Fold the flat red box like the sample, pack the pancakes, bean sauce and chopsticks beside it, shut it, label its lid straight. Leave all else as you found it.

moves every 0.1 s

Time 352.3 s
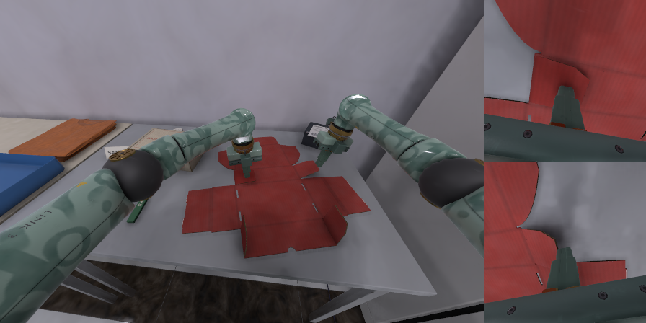C541 R574602364477597498597523510000e591552294 L506608356512599502599488512000e452552300 E500540

R477490498498499516500
R473492498498499515500
R472494497498500511500
R471494496499500506500
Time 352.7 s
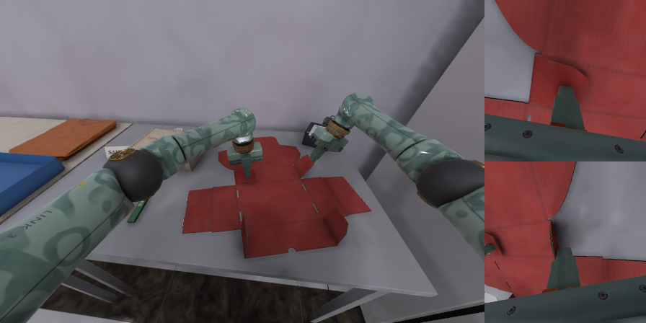C541 R565599363462592496592539510000e591553294 L506608356512599502598488512000e452552300 E500540

R466497496500500501500
R463501496500500497500
R466508496501500494500e493500503
R470514496501500491500
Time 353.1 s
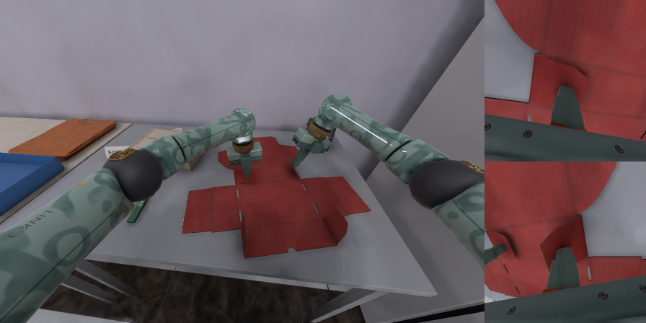C541 R551599361465594496593535510000e589554294 L506608356512599502598488512000e452552300 E500540

R479518497502500488500
R486521499502500487500
R493520500502500488500
R497516500501500490500 L501506500500499499500
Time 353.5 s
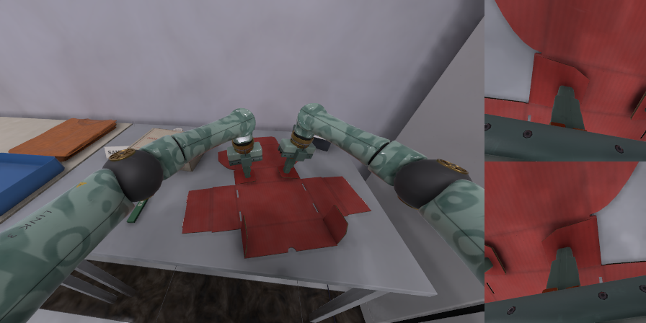C541 R544608361485599499598516511000e584555296 L506608356512599502598488512000e452552300 E500540

R502498500500500498500 L500495499500499495500
R505480501499500508500 L497480499501500490500
R510467502499499511500 L490468499502500489500
R515464501499500508500 L484464497501500492500
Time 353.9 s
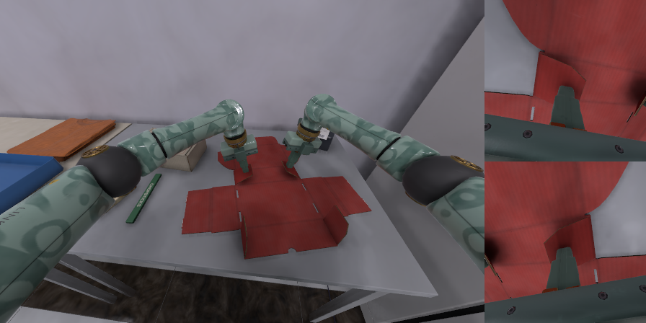C541 R546601361478597498597523511000e586553295 L504601356522597504597477513000e442551301 E500540

R514467501 L485466497500500496500
R510471500 L490469498
R505479500 L495479499
L498491499
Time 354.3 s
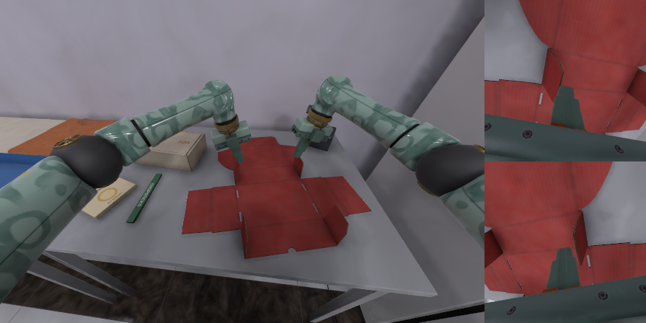C541 R550589361475597498596526511000e588547295 L500589355526597504596474513000e435545301 E500540

hold
hold
hold
R500499499
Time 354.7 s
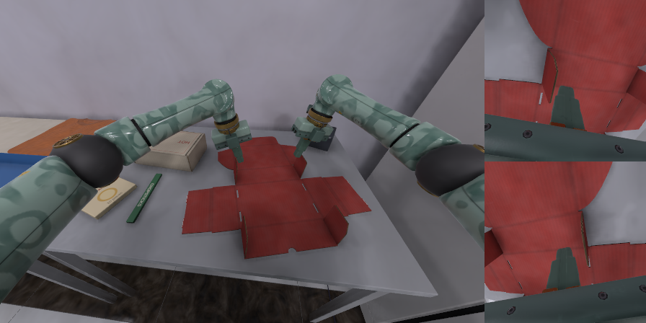C541 R550589361475597497596526511000e588547295 L500588355526597504596474513000e435545301 E500540

hold
R501499495500500500510 L497498500500500502534
R505497478502500498509 L487490503502500511500
R510496461504500496509 L479485505503500520537
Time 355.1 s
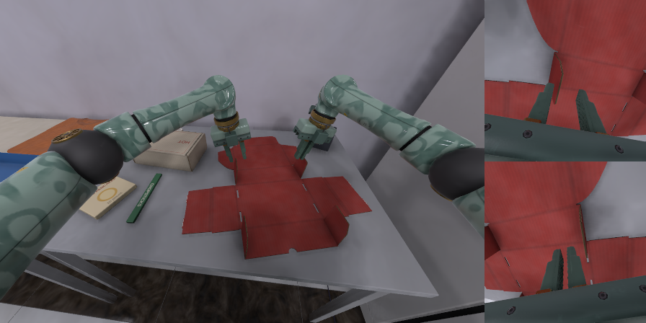C541 R551588355477597499597523511010e593547293 L496586356516599505598484512046e437543301 E500540

R513495451505500495500 L482494505503500519500
R513495450504501495507 L488507504502500513500
R511495451504501496500 L493510502
R511495451504500496508
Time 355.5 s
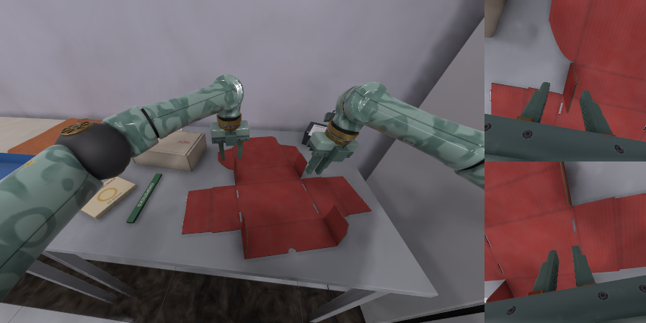C541 R556586335484598507598515512030e612546281 L492588357500600507599499512046e441540301 E500540

R512494450504500495500 L500499499
R512494450503501495507
R512494451503501495500
R512495451504501495507
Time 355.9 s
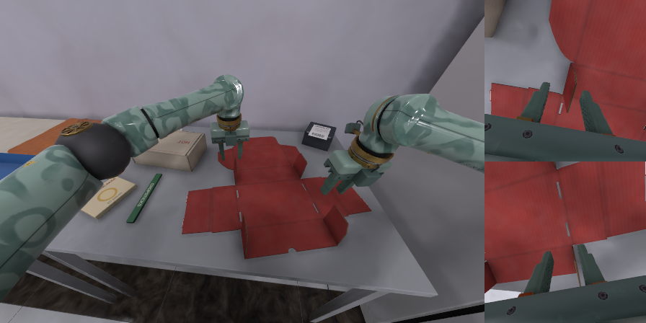C541 R561584315492599514599507511044e623543269 L492588358500600508599499512046e441540301 E500540

R512495451504500495500
R511497454503500495500
R507508469502501497500
R504517484501501498500
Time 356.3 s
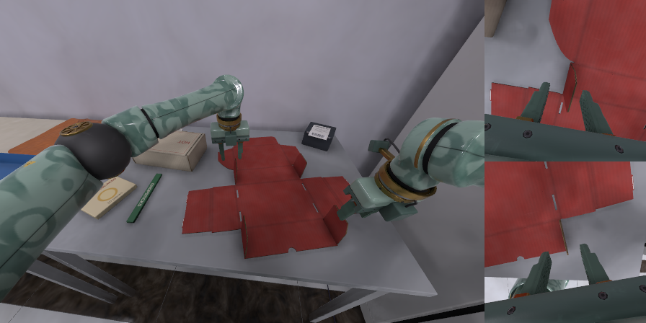C541 R564585300497598519599501511044e630542258 L492588358500600508599499512046e441540302 E500540

R502514494500500499500
R500505498500499500503
R500500499
R500499499
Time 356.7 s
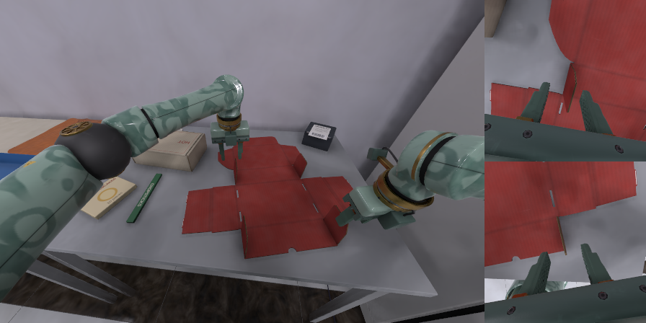C541 R565588298498598519599500511047e630543257 L492588358500600508599499512046e441540302 E500540

hold
hold
R499508501 L500508500
R498516503 L501517501
R498520504 L501521501
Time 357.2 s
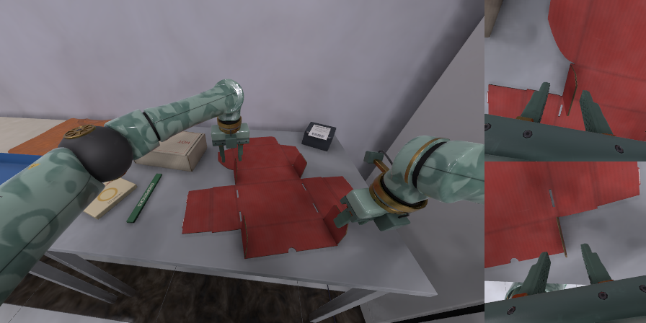C541 R564592299498598519599500511047e630545257 L492591358500600508599499512046e442542302 E500540

R498519503 L501520501
R497519502 L501519501
R497518502500500500460 L502518501500500500460
R497511502500501500460 L503511501500500500460
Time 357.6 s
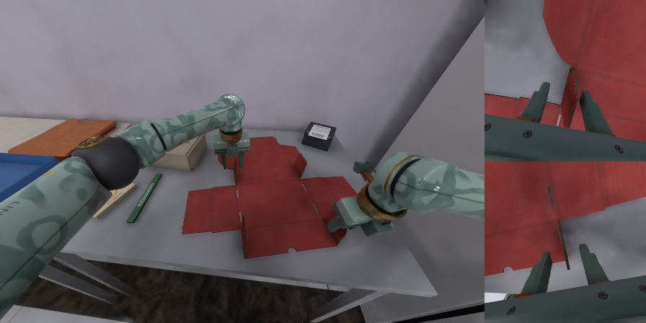C541 R564600301498598519599500511027e629549258 L492600359500600507599499512046e443546301 E500540

R497503500500501500474 L503504500500500500460
R498500499 L502499499500500500483
hold
hold
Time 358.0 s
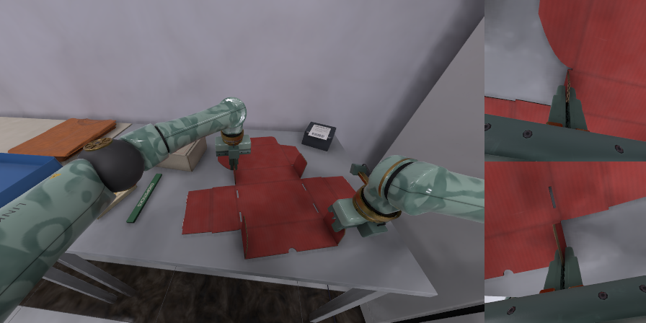C541 R563601301498598519599500510002e629549259 L493601359500600507599499512002e444547301 E500540

hold
R499499502 L500500500
R498498504 L500501499
R497495508501500500500 L501500497
R496493512 L503498494
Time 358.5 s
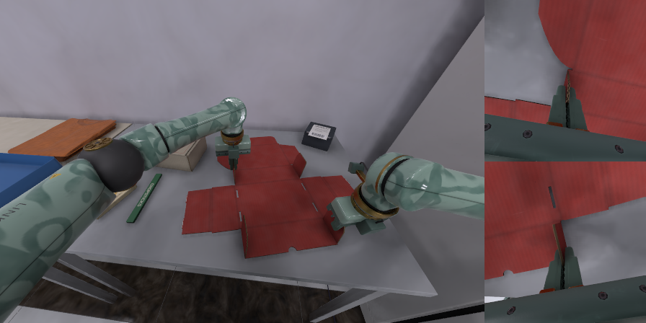C541 R563601302499598517599499511002e628549261 L493601359499600508599500513002e444547301 E500540

R494491517 L505496490
R494491520501501501500 L508494485
R494493521491502501500 L510493480
R495495520480502499500 L510493477498502497500e487493500
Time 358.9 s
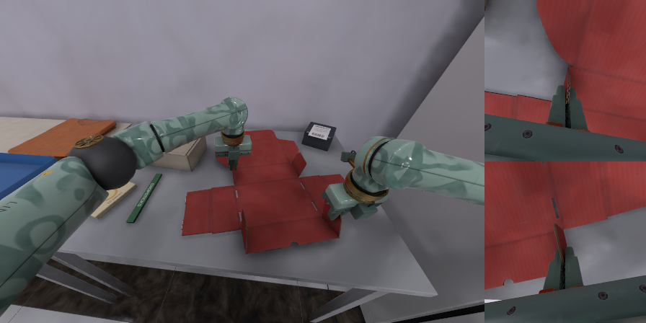C541 R562598308501600510599498512003e624547268 L493599356497599510599502514003e441546302 E500540

R494498520474502498500 L510495478503503498500
R494501519474502498500 L510496478510503498500
R494505519478503499500 L510497478517503499500
R494509519485503500500 L510499478521503500500
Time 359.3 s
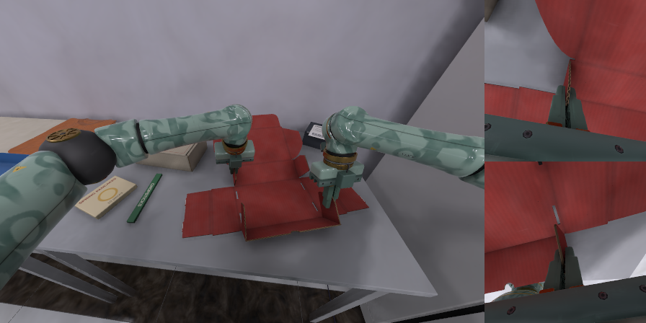C541 R561596316505595471599499513003e611543282 L494597350494596529599502515003e432542301 E500540

R495513520496503501500 L510503478521503500500
R495517520505503502500 L510506477518504500500
R495519518513503503500 L510511477511504499500
R496520516517502503500 L509515479505504498500
